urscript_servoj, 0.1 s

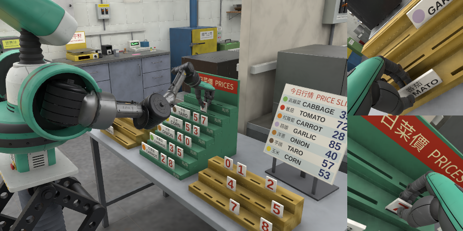R joints 71 -1 -41 51 14 -70 38, 719 -31 239, 12 1 -99, 99 -8 12, 2, tips 14 37 124, 24 53 125, 6 55 125, -10 43 56, -22 42 51. L joints -19 60 10 99 57 -29 4, 465 470 55, 21 0 -98, -98 2 -21, 18, tips 15 -31 125, 24 -63 126, 6 -63 125, -10 -40 66, -22 -39 60. Torso joints 285. Base. Camera -191 -930 662, 59 73 -35, 77 -64 -3
servoj([1.2475, -0.0117, -0.7222, 0.8816, 0.2387, -1.2298, 0.6647]) # right
rq_move(251) # right
set_thumb([0.014, 0.037, 0.124]) # right
set_index([0.024, 0.053, 0.125]) # right
set_middle([0.006, 0.055, 0.125]) # right
set_ring([-0.010, 0.043, 0.056]) # right
set_little([-0.022, 0.042, 0.051]) # right
servoj([-0.3380, 1.0476, 0.1680, 1.7213, 0.9910, -0.5146, 0.0668]) # left
rq_move(207) # left
set_thumb([0.015, -0.031, 0.125]) # left
set_index([0.024, -0.063, 0.126]) # left
set_middle([0.006, -0.063, 0.125]) # left
set_ring([-0.010, -0.040, 0.066]) # left
set_little([-0.022, -0.039, 0.060]) # left
set_torso([0.285])
set_base([0.000, 0.000, 0.0000])

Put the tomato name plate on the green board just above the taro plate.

servoj([1.2430, -0.0123, -0.7236, 0.8785, 0.2361, -1.2227, 0.6665]) # right
rq_move(255) # right
set_thumb([0.015, 0.043, 0.122]) # right
set_index([0.023, 0.050, 0.124]) # right
set_middle([0.006, 0.053, 0.124]) # right
set_ring([-0.010, 0.044, 0.055]) # right
rq_move(229) # left
set_thumb([0.015, -0.036, 0.125]) # left
set_index([0.024, -0.056, 0.126]) # left
set_middle([0.006, -0.058, 0.125]) # left
set_little([-0.021, -0.039, 0.060]) # left
set_base([0.000, 0.000, -0.0002])
